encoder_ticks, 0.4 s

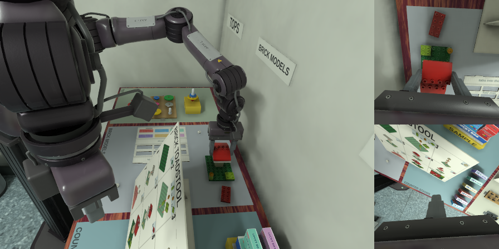R joints 144 26 -134 90 -77 46 76, 516 -200 360, 0 0 -100, 91 -42 0, 0. L joints 101 38 -120 76 -70 14 68, 567 280 99, 0 0 -100, -87 -49 0, 62. Torso joints 718. Base. Camera 699 -300 642, -34 73 -59, 89 45 4
3685,2340,524,3073,1177,2575,2907,0,3196,2482,686,2911,1257,2203,2816,62,718,0,0,2048

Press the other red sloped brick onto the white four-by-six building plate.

3685,2340,523,3073,1177,2575,2907,1,3195,2491,683,2905,1257,2205,2806,53,718,0,0,2048
